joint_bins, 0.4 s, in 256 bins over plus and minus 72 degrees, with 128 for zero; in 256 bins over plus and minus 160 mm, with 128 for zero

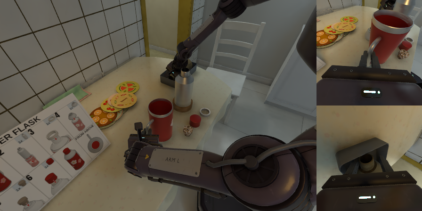R joints 59 42 -115 49 -29 -26 -135, 545 -514 59, 32 -48 -81, 78 -36 52, 60. L joints 49 18 -83 37 -30 41 -155, 570 15 127, 13 -87 -47, -99 -14 0, 11. Torso joints 909. Base. Camera 415 413 689, 17 -70 -70, -98 -20 -4

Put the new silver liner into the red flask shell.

142 149 134 168 110 114 145 140 128 128 128 128 128 128 128 0 128 128 128 128
